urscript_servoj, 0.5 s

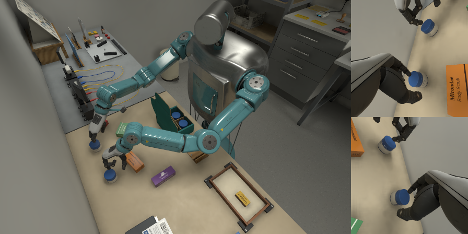R joints 72 5 -35 61 25 -73 -10, 713 -107 82, 14 -22 -96, 83 56 0, 31, tips 15 15 125, 15 78 125, 6 43 74. L joints 76 10 -50 62 35 -69 -1, 707 97 80, 14 22 -97, -83 56 1, 31, tips 15 -15 124, 15 -78 125, 6 -43 74. Torso joints 228. Base. Camera 710 560 835, -37 -55 -74, -83 56 0
servoj([1.2491, 0.0923, -0.6123, 1.0664, 0.4427, -1.2706, -0.1757]) # right
rq_move(174) # right
set_thumb([0.015, 0.015, 0.125]) # right
set_index([0.015, 0.078, 0.125]) # right
set_middle([0.006, 0.043, 0.074]) # right
servoj([1.3327, 0.1768, -0.8736, 1.0829, 0.6171, -1.2111, -0.0167]) # left
rq_move(174) # left
set_thumb([0.015, -0.015, 0.124]) # left
set_index([0.015, -0.078, 0.125]) # left
set_middle([0.006, -0.043, 0.074]) # left
set_torso([0.228])
set_base([0.000, 0.000, 0.0000])

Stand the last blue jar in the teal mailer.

servoj([1.3535, -0.0109, -0.6008, 0.6816, 0.4677, -1.0503, -0.2828]) # right
rq_move(146) # right
set_thumb([0.015, 0.008, 0.125]) # right
set_index([0.015, 0.086, 0.125]) # right
set_middle([0.006, 0.044, 0.074]) # right
servoj([1.4007, 0.0369, -0.8628, 0.7033, 0.6403, -1.0079, -0.1543]) # left
rq_move(147) # left
set_thumb([0.015, -0.008, 0.124]) # left
set_index([0.015, -0.086, 0.125]) # left
